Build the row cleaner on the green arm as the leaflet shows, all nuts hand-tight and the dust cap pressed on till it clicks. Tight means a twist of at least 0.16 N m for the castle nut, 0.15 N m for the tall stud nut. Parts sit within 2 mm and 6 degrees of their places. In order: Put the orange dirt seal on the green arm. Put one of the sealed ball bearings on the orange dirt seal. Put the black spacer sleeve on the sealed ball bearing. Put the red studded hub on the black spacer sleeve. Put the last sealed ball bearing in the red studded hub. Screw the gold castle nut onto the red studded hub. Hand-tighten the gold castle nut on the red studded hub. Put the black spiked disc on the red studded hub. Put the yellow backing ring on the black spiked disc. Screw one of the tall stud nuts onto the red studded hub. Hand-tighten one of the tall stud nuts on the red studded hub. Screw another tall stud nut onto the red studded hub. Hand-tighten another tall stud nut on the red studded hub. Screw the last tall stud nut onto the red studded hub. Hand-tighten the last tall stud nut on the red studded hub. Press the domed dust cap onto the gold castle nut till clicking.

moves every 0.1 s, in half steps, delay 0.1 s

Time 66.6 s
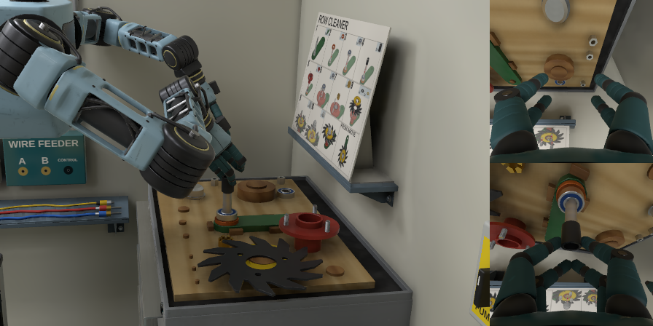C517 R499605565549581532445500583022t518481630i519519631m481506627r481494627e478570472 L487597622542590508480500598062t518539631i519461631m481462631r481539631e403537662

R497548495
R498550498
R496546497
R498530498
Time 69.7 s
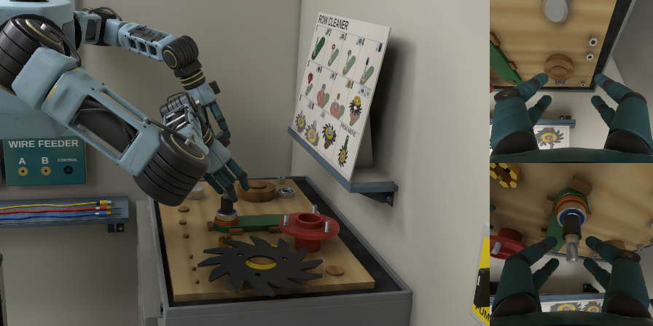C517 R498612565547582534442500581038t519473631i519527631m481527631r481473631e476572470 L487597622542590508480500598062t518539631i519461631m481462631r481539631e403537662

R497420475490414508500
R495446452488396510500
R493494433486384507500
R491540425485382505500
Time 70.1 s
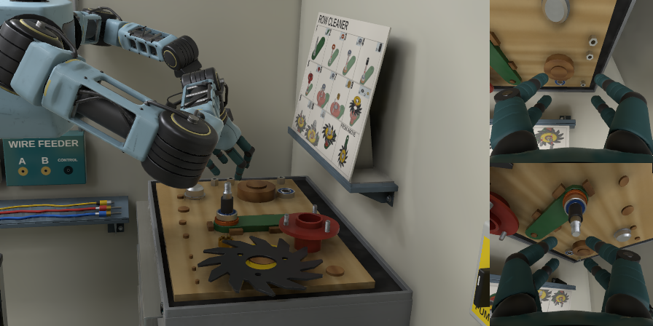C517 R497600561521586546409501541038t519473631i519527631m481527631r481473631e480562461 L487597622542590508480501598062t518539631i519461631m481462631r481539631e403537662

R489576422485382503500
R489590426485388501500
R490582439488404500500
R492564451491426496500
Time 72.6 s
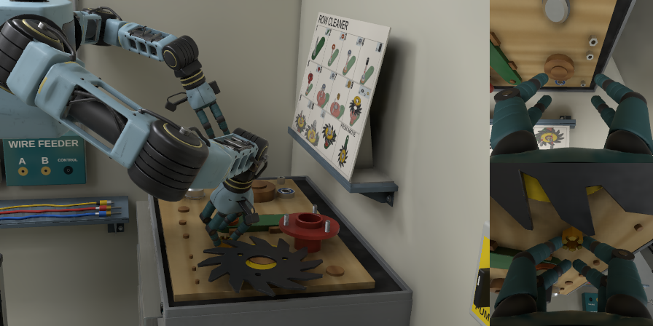C517 R495631542480593532415500447022t519483631i519520631m481507627r481495627e477564455 L487597622542590508480500598062t518539631i519461631m481462631r481539631e403537662

Rr500508496
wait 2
R498482500
R498466500500502500500
R496452499500516500500
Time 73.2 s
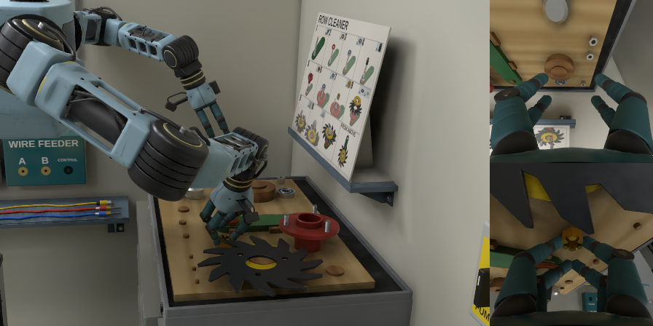C517 R495629543480593532415500448021t519483631i519520631m481507627r481495627e477564455 L488597622542590508480500598062t518539631i519461631m481462631r481539631e403537662

R494450499500534500500
R491458496500560500500
R485470495500582500500
R477486491500600502500
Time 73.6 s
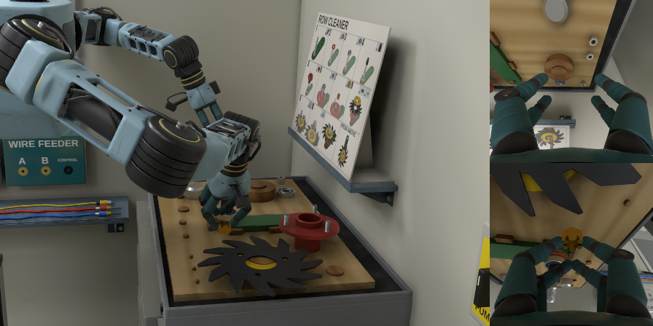C517 R494621543489593535405500470021t519483631i519520631m481507627r481495627e477562451 L488597622542590508480500598062t518539631i519461631m481462631r481539631e403537662

R473498490502608500500
R469510490502610500500
R472514488502608500500
R476516489502594500500
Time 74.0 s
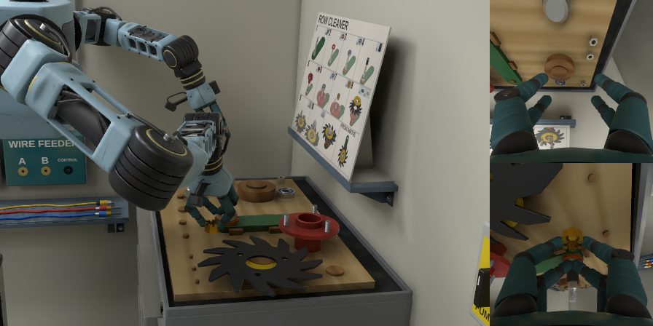C517 R490621541513593535406500534021t519483631i519520631m481507627r481495627e472564446 L487597622542590508480500598062t518539631i519461631m481462631r481539631e403537662

R479518492502578500500
R483524492500558500500
R487528493500540500500
R491532494500522500500
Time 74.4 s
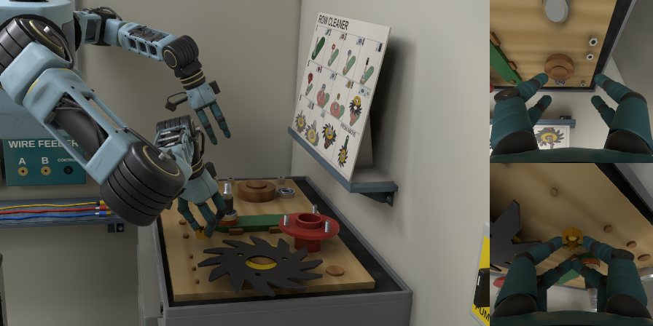C517 R487625539527593526431500572021t519483631i519520631m481507627r481495627e469571448 L487597622542590508480500598062t518539631i519461631m481462631r481539631e403537662

R495534495
R496524497
R498512498
hold
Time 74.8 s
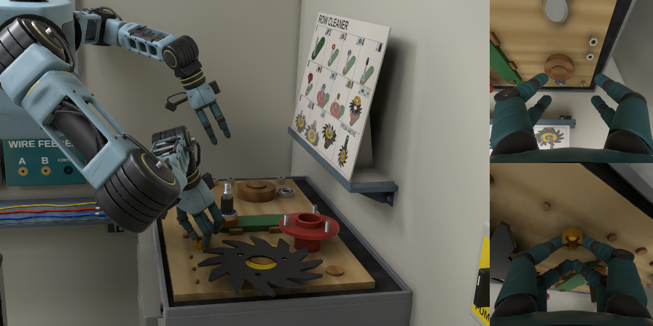C517 R487630539529593524436500577021t519483631i519520631m481507627r481495627e467574449 L487597622542590508480500598062t518539631i519461631m481462631r481539631e403537662

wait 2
Rt500507498i500488496m500496498r500504498
Rt500501500i500501500m500499500r500499500
Rt500498500i500502500m500502500r500498500
Rt500496500i500504500m500504500r500496500
Rt500491500i500508500m500512502r500487502
Rt500491500i500509500m500514503r500484503
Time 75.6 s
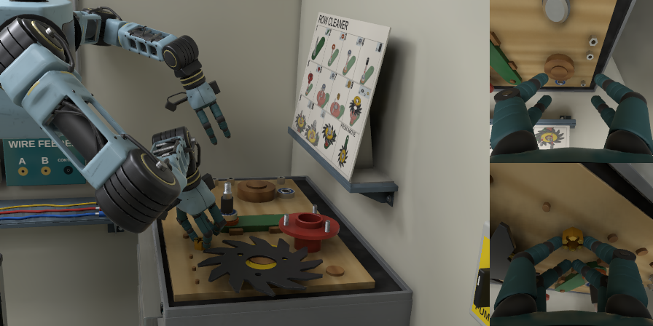C517 R487631539529593524435500576026t519481631i519523631m481509627r481493627e467574449 L487597622542590508480500598062t518539631i519461631m481462631r481539631e403537662

Rt500495500i500504500m500514503r500485503
Ri500499500r500490502
Rm500506501r500494501
hold
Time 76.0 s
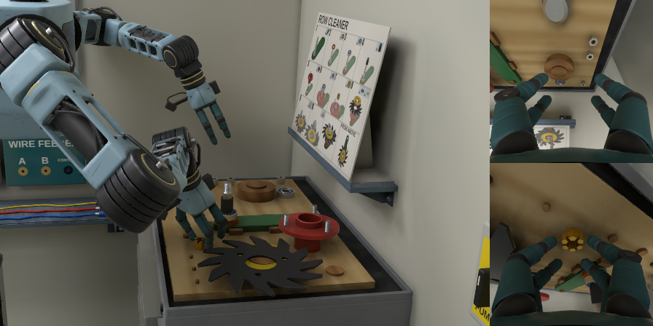C517 R487631539529593524435500576041t519473631i519530631m481522630r481478630e467574449 L487597622542590508480500598062t518539631i519461631m481462631r481539631e403537662

hold
hold
R498478498 L518508471499518504500t500495500i500505500m500505500r500495500
R502454492498496502500t500501499i500498499m500499500r500501500e517478495 L543520441501538506500
R515436478495486503500t500505499i500492498m500494499r500506499e520458480 L570532406500560508500t500495500i500505500m500505500r500495500e607516475
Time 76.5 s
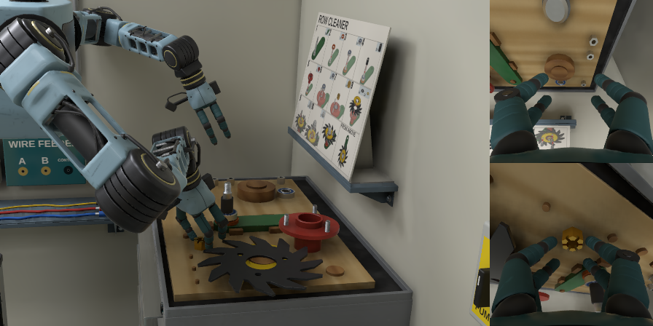C517 R487630539529593524435500576038t519473631i519527631m481526631r481474631e467574449 L488597621542591507483500598061t518538631i519461631m481462631r481538631e404538662

R535436460493472507500t500501500i500499500m500499500r500501500 L587538385500574510500i500504500m500504500r500496500
R567444444488456510500t500505499i500492498m500492498r500508498 L596542371502582511500t500492499i500513498m500513498r500487498
R592458437485446513500t500500501i500501501m500501501r500499501 L597544365504584511500t500497500i500505500m500505500r500495500
R614472442483440513500 L595544364504586509500t500501500i500499500m500498500r500501500
